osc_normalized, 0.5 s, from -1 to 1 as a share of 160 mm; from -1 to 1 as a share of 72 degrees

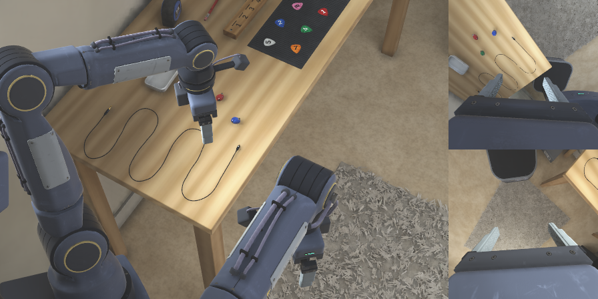R 437 63 261, -1 0 -100, 3 100 0, 106. L 341 410 212, 0 0 -100, 0 -100 0, 88. Camera 250 -393 1334, 9 54 -84, 97 -23 -4

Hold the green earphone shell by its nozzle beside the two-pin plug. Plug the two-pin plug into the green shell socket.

[-0.209, 0.424, -0.255, 0.036, 0.136, -0.326, 0.58, 0.034, 0.222, -0.197, -0.002, 0.061, 0.029, 0.80]
